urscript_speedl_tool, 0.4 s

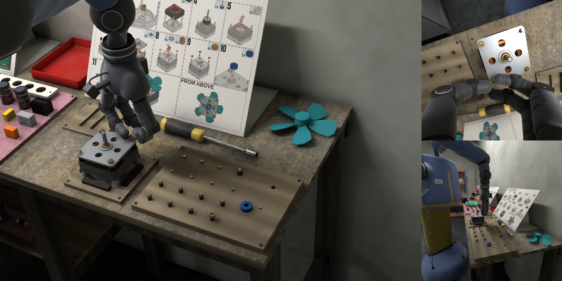R -200 700 925, -1 100 -1, -67 0 74, 0, tips 0 -11 158, 15 14 161, -15 5 157. Camera 766, -5 62 79, 100 7 0

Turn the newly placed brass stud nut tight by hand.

speedl(in_tool([0.007, -0.011, 0.000, -0.01, -0.01, 1.82]), a=5)
rq_move(255)
set_thumb([0.000, 0.000, 0.000])
set_index([0.000, 0.000, 0.000])
set_middle([0.000, 0.000, 0.000])
